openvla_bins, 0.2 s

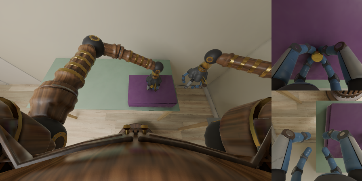R 451 -53 772, 0 51 86, -70 -62 37, 56, tips 0 -38 179, 38 0 179, 0 38 179, -38 0 179. L 158 -34 891, 1 46 89, -72 62 -31, 16, tips 0 19 174, 17 1 173, 0 -17 173, -18 1 174. Base. Head 0 62. Camera 1716, 0 -46 -89

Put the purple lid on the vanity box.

128 128 128 128 128 128 73 128 128 128 128 128 128 128 128 128 128 128 128 128 129 131 128 128 128 2 128 128 128 128 128 128 128 128 128 128 128 128 128 128 128 128 128
